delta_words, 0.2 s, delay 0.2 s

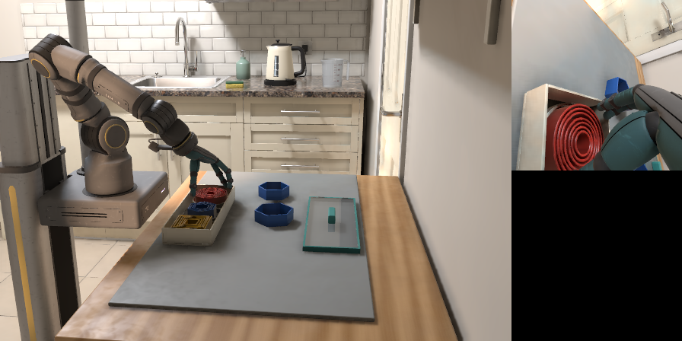R -117 435 1318, 16 96 -22, 79 0 61, 81, tips 12 -10 103, 18 90 104, 3 90 105. Base. Camera 487, 0 28 96, 100 1 0

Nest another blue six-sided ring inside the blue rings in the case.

R up 16t500500500i500500500m500500500 B500500500
